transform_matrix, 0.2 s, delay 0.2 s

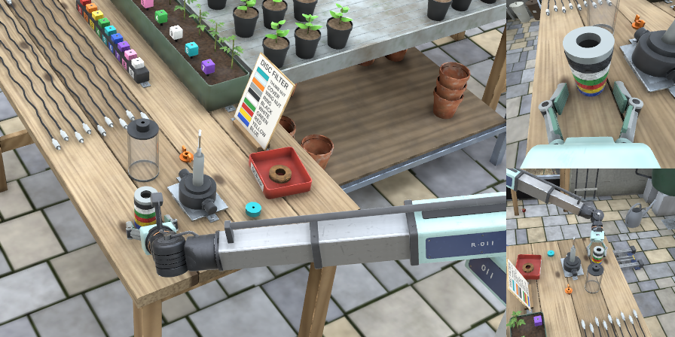R 668 -607 22, -20 -86 -47, -97 22 0, 76. Base. Camera 1253 625 1421, -43 -61 -67, -85 52 7
matrix: -0.108 -0.975 -0.197 0.668 -0.458 0.224 -0.860 -0.607 0.882 -0.002 -0.470 0.022; gripper: 0.076
base: 0.000 0.000 0.000

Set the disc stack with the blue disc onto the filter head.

matrix: -0.108 -0.975 -0.197 0.661 -0.457 0.224 -0.861 -0.631 0.883 -0.003 -0.470 0.018; gripper: 0.079
